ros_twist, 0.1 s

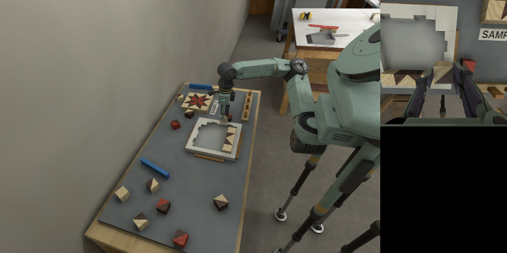R 605 -129 971, 1 -1 -100, 3 -100 1, 41. Base. Camera 473 688 1647, 28 -68 -68, -95 -32 -7

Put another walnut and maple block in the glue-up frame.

twist: {linear: {x: -0.012, y: 0.292, z: -0.008}, angular: {x: 0.00, y: 0.03, z: -0.05}}
gripper: {position: 0.033}
cmd_vel: {linear: {x: 0.000, y: 0.000}, angular: {z: 0.00}}
